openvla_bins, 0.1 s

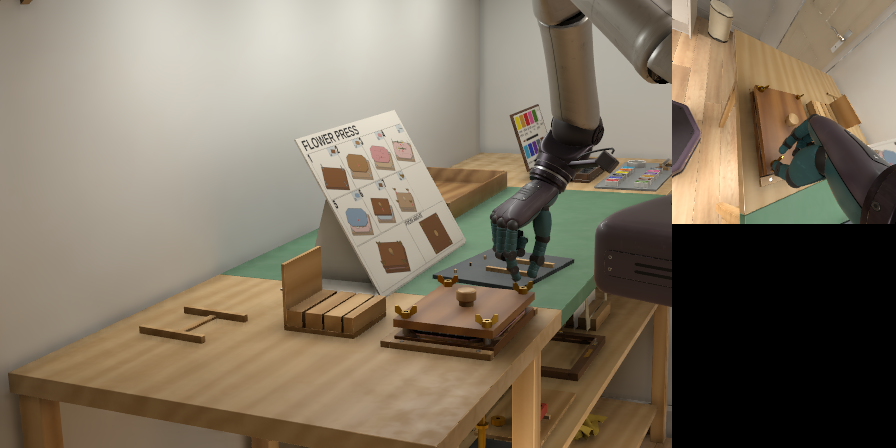R 287 71 1591, 4 98 21, -89 14 -44, 5, tips 16 33 124, 15 62 126, 6 44 74, -10 40 66, -22 39 60. Base. Camera 505, -4 -98 -22

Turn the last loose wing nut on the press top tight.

126 132 129 129 111 127 17 128 128 128 129 127 128 128 128 128 128 128 128 128 128 128 128 128 128
